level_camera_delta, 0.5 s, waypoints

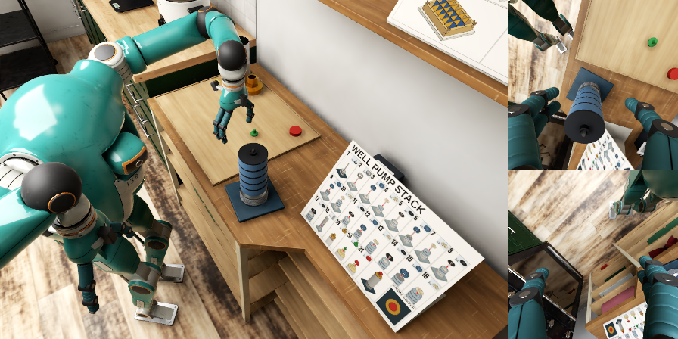R -277 595 283, 0 100 -1, 10 1 99, 126, tips 0 -75 146, 12 74 147, -12 74 147. L -58 671 755, 0 100 0, 69 1 73, 95, tips 0 56 145, 12 -57 146, -12 -57 147. Base. Camera 1730, 0 75 66, 100 1 0

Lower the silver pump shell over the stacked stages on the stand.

R500500500500500500500 L489498700505526504519t500510500i500491500m500491500 B500500500
